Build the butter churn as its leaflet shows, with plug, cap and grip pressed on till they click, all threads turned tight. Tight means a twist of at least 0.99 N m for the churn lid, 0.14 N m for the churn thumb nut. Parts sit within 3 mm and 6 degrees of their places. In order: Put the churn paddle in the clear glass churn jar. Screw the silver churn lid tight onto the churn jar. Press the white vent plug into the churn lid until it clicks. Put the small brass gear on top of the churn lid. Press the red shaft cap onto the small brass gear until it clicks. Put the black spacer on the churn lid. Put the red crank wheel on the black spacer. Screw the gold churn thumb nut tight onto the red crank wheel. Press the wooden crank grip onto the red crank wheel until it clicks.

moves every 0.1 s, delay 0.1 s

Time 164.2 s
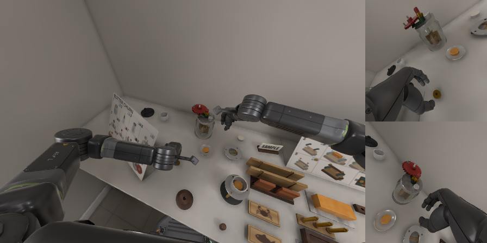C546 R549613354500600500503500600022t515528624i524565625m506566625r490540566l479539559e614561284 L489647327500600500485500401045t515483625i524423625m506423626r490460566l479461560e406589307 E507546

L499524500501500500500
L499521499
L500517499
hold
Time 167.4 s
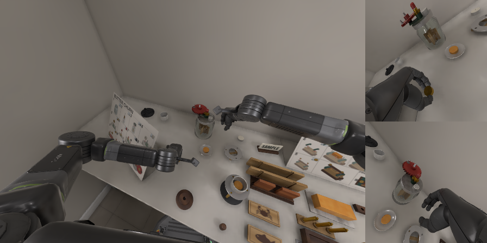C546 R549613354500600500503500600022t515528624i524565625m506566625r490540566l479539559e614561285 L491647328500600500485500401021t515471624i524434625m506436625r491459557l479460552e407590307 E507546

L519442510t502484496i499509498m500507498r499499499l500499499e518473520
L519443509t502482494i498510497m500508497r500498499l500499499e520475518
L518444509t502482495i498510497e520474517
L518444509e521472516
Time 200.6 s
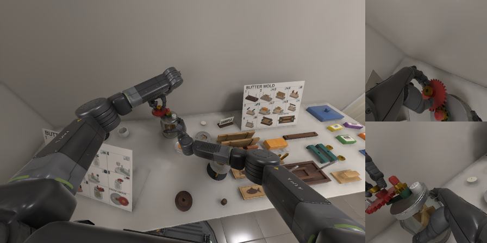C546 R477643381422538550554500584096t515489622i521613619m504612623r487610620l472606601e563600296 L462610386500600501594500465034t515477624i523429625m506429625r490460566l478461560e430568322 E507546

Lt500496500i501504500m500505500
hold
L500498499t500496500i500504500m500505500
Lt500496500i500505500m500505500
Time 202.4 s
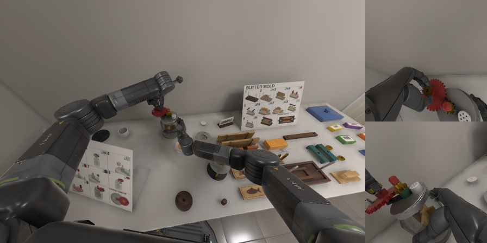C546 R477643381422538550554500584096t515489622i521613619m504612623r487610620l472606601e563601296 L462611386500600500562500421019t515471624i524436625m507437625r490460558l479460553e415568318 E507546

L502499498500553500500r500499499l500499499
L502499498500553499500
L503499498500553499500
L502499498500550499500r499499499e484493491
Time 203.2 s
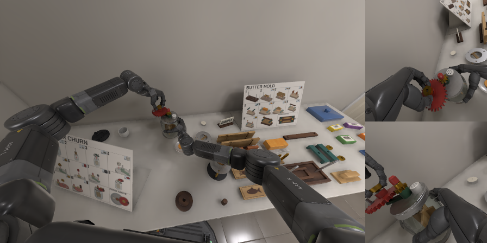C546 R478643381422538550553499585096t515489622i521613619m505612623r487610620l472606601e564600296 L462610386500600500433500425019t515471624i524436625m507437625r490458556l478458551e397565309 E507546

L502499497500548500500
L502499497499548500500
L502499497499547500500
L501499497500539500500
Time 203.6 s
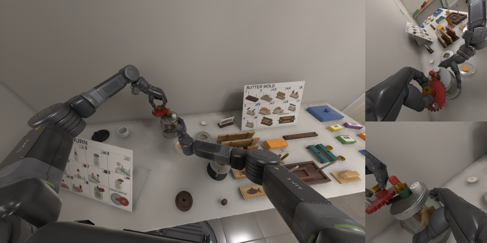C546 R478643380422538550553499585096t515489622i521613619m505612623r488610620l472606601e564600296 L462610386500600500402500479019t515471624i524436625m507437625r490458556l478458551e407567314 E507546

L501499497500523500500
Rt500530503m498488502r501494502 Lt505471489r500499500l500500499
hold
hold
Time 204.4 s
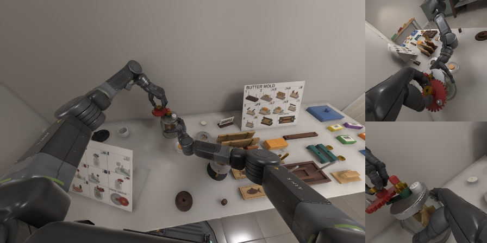C546 R477643380422538550553499585096t515489623i521613619m504613623r488610620l472606601e563600296 L462610387502600501401502515019t516471624i524436625m507437625r490457556l478458551e419565319 E507546

hold
L501498498500500500500
hold
hold
hold
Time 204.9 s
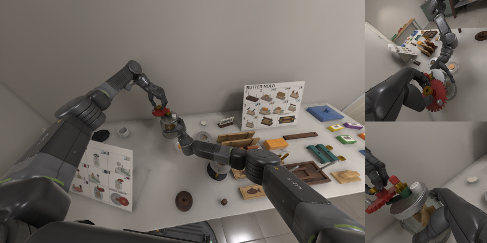C546 R477643380422538550553499585096t515489623i521613619m504613623r488610620l472606601e563600296 L462610387502600501401502515019t516471624i524436625m507437625r490457556l478458551e419565319 E507546

L502498497499500501500t504473490i497513495m498513494
L502499496499500502500t501487497i499506499m499506498
L502499496499500502500t500501500i501500500m501500500
L502499497499497502500i501499500m501499500
L501499498499482501500t501501500i500498500m501498500
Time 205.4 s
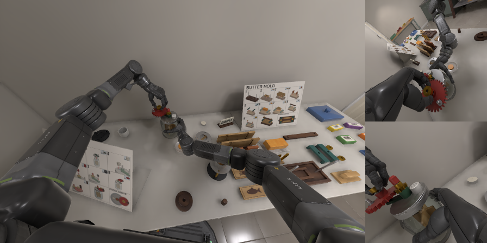C546 R477643380422538550553499585096t515489623i521613619m504613623r488610620l472606601e563600296 L463610386500600500401500515022t515474624i525436625m507436625r490457556l478458551e420565320 E507546

L500499498500466501500t501500500i500497500m500498500
L499499497501455500500t501502500i500495500m500496500
L500499498501451500500t500504500i500495500m500494500r500502503l501501504e458501480
L501499499500451500500t500503500i499496500m499494499r500501503l500501503
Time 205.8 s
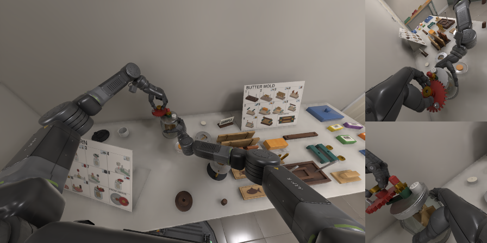C546 R478643380422538550554499584096t515489623i521613619m504613623r488610620l472606601e563600296 L462610386499600499405499469028t515476624i525432625m507432626r490457556l478459551e403568312 E507546

Rm500488502r500494502 L502499499500452500500m499496500r500502506l501502506
L502499499501453500500m500499500l500501503
L502498499501453500500m500501500e495498497
L502498499500452500500m500501500r500500502l501500502
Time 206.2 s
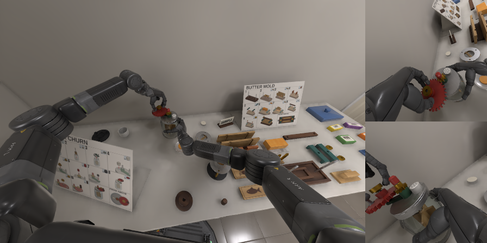C546 R478643381422538550554499584096t515489623i521613619m504613623r487610620l472606601e563601296 L463611386499600499443499418034t515478624i524429625m506428625r490459562l478461556e397566309 E507546

L501499499500449500500r500500502l501500502
L501499500501446500500r500500502
L501499500501444501500r500500502l500500502
L501498499500445501500
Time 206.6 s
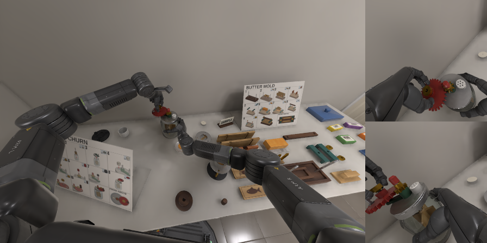C546 R478643381422538550554499584096t515489623i521613619m504613623r487610620l472606601e563600296 L463610386500600500510499400034t515478624i524429625m506428625r490459564l479461558e404567314 E507546

L501498499500445501500e546500520
L500498499500444501500
L501499499500443501500
L501499498499444501500
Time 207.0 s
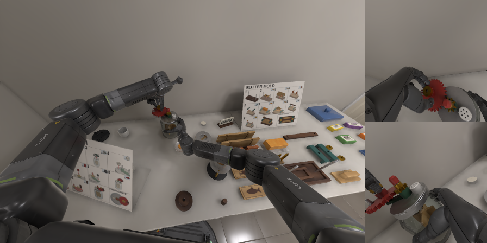C546 R477643381422538550554499584096t515489623i521613619m504613623r487610620l472606601e563600296 L462610387500600500568500427034t515478624i524429625m506428625r490459566l478461559e417567319 E507546

L501500497499459501500
L501499497499480501500
hold
hold
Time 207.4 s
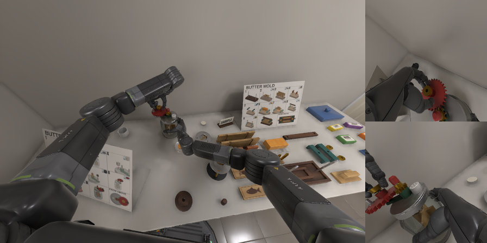C546 R477643380422538550554500584096t515489623i521613619m504613623r487610620l472606601e563600296 L462610386500600499597500474034t515478624i524429625m506428625r490459566l478461560e433568322 E507546

L500499499500500500500
Lt500496500i500503500m500504500
Lt500495500i500504500m500505500
Lt500495500i500504500m500505500
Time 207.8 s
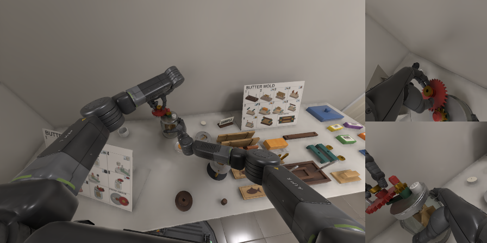C546 R477643380422538550554499584096t515489623i521613619m504613623r487610620l472606601e563600296 L462610386500600499597500475031t515476624i524430625m506430625r490459566l478461560e433568322 E507546

Lt500496500i500504500m500505500
Lt499500500i500504500m500505500
Lt500501500i500504500m500505500
Lt500496499i500501500m500501499
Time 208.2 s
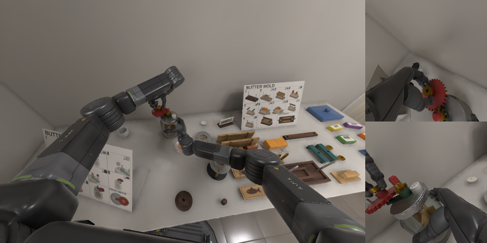C546 R477643380422538550554499584096t515489623i521613619m504613623r487610620l472606601e563600296 L462610386500600499597500475024t515474625i524435625m506435626r490459566l478461560e433568322 E507546

Lt501483495i499505498m500506497r500500499l501500498
Lt503472491i498511497m499511495r500500497
Lt503469488i498514495m499514494l501500497
Lr500500497
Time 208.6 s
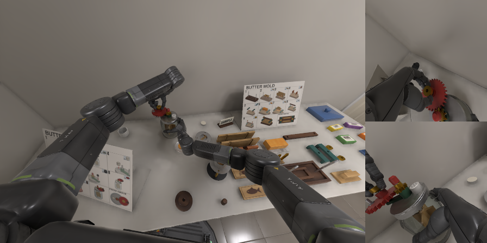C546 R477643380422538550554499584096t515489623i521613619m504613623r487610620l472606601e563600296 L462610386500600499597500475020t515471624i524435625m506436625r490459564l479461558e433568322 E507546

Li498515495m500515494r500500497l501499498
L500498499500506500500i497515495l501499498e494496500
L500498500500525500500t504470488r500500497l500500498
L500498500500544499500l500500498
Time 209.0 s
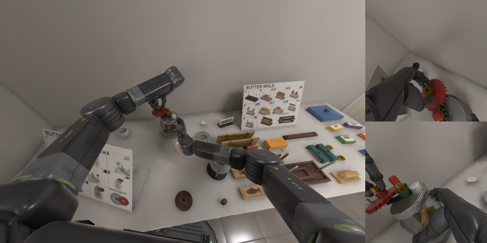C546 R477643380422538550554500584096t515489623i521613619m504613623r487610620l472606601e563600296 L462610386500600499595500469019t515471624i524436625m506437625r490459561l479460555e429567322 E507546

L499499499500553499500
L500499498500556499500r500499497l500499498e448497485
L501499499500555499500
L501499499500555499500
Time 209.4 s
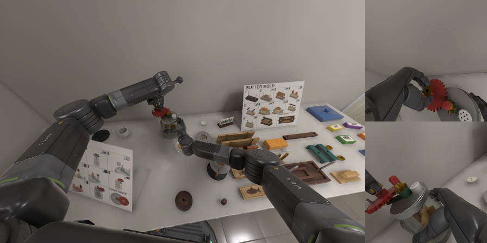C546 R477643381422538550554499584096t515489623i521613619m504613623r487610620l472606601e563601296 L462611387500600499559499419019t516471624i524436625m506437625r490459558l479460553e414567318 E507546

Rt499530503m500488502 L502499499500556499500r500499499l500499499
L502499499500555499500e470499483
L502499499500551499500
L502498498500548499500e487494493
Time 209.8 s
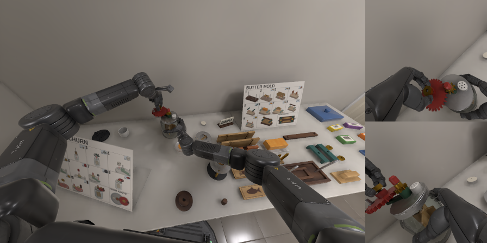C546 R478643381422538550554500584096t515489623i521613619m504613623r487610620l472606601e564601296 L462611387500600499479499402019t516471624i524435625m506437625r490458556l478458551e398566310 E507546

L502499498500547499500
L502499498500546500500
L502499498500546500500
L502499497500548500500
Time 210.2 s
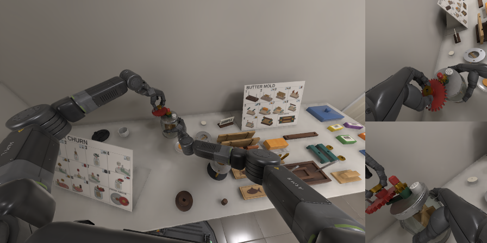C546 R478642381422538550554500584096t515489623i521613619m504613623r487610620l472606601e564600296 L462610387500600499431499428019t515471624i524435625m506437625r490458556l478458551e397565309 E507546

L502499497500548499500
L502499497500548499500
L501499497500547500500
L502498497500535500500
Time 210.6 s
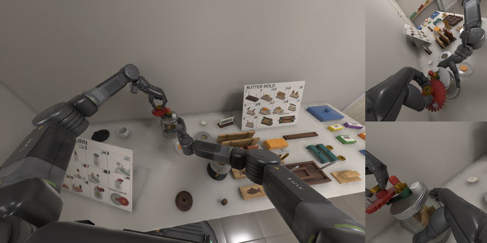C546 R478643380422538550554499584096t515489623i521613619m504613623r488610620l472606601e564600296 L462610387501600500400501492019t515471624i524435625m506437625r490458556l478458551e414566318 E507546

L501498496
L500498496499505501500
hold
hold
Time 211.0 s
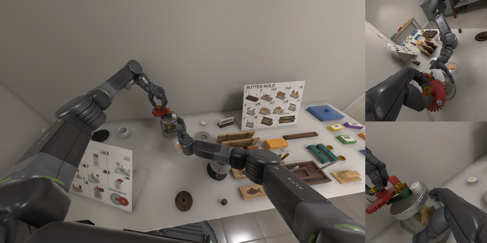C546 R477642380422538550554499584096t514489623i521613619m505613623r488610620l472606601e563600296 L462610386501600499401501515019t515471624i523436625m506437625r490458556l478458551e420565320 E507546

L501499497
Lt501480494i499510497m500509496
L501499497501500501500t500495499i500502499m500502499
Lt500501500i500499500m500499500
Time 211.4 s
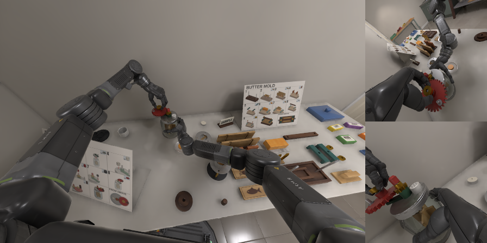C546 R477642380422538550553499585096t515489623i521613619m505613623r488610620l472606601e563600296 L462610386501600499401501515020t515471624i524436625m506437625r490458556l478458551e420565320 E507546

Lt500501500i500498500m500499500
L500499498500494501500t501501499i500497500m500498500
L500499498500479501500t501501500i500497500m500498500e472504489
L500499498500463500500t501504500i500494500m500493500r500501502l500501501
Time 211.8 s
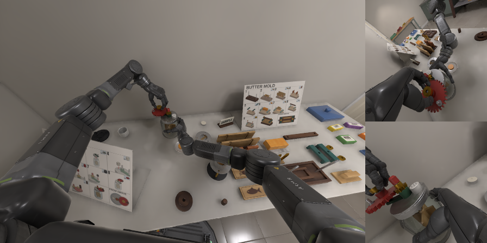C546 R477643380422538550554500584096t515489623i521613619m504613623r488610620l472606601e563600296 L462610386500600500401500510025t515474624i524433625m506435625r490458556l478458551e415566318 E507546

L500499497500454500500i500496500r500501504l500502504
L500499498501452500500m500496500l500501503
L502498499501453500500t500501500r500501506l501501505
L502498499500454499500r500501505l501501504
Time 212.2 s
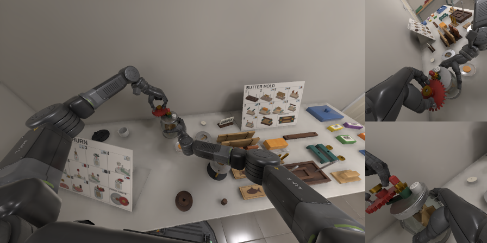C546 R478643381422538550554500584096t515489623i521613619m504613623r487610620l472606601e564600296 L462611386499600500413499452034t515478624i524429625m506429625r490459560l478460555e399567310 E507546

L502498499500455499500r500501505l501501504
L501499499500455499500r500500502
L501499499500454500500r500500501
L501498499500451500500
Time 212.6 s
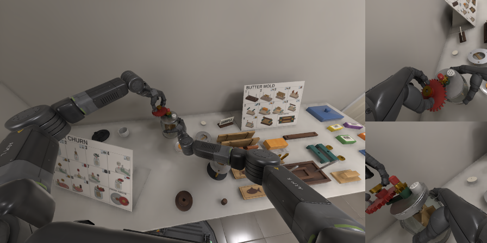C546 R478643381422538550554500584096t515489623i521613619m504613623r487610620l472606601e563600296 L462611386500600500450500414034t515478624i524429625m506429625r490460565l479461559e396565309 E507546

L502498499500447500500
L502498500501445500500
L501499500500444501500e539499520
L500499500500445501500
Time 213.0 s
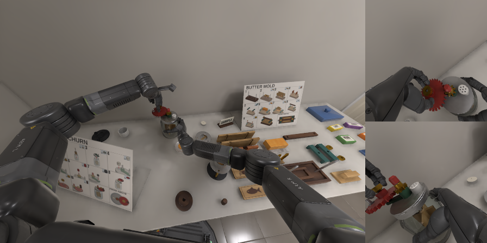C546 R478643381422538550554500584096t515489623i521613619m504613623r487610620l472606601e563600296 L463610386501600500517500402034t515478624i524429625m506429625r490460566l479461559e404566313 E507546

L501498499500444501500
L501498498499444500500
L501499498499444500500
Rt500531503i500489504r501495501 L501499497499457501500e546499509
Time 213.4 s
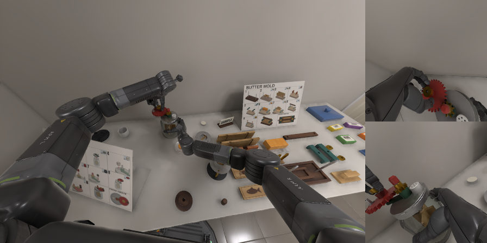C546 R477643381422538550554500584096t515489623i521613619m504613623r487610620l472606601e563600296 L462610387501600501585499448034t515478624i524429625m506429625r490460566l479461559e427567322 E507546

L501500497499478501500
hold
L500499498
Rr500496501
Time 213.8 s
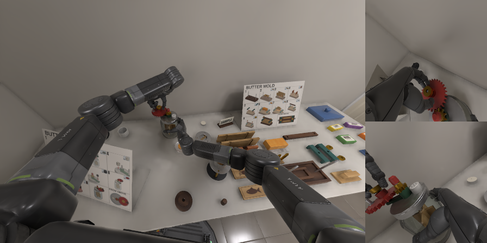C546 R477643380422538550554500584096t515489623i521613619m504613623r488610620l472606601e563600296 L462610386500600500597500475034t515478624i524429625m506429625r490460566l479461559e432566322 E507546

Lt500496500i500502500m500504500
Lt500495500i500504500m500505500
L502499498t500495500m500505500
Lt500496500i500504500m500505500
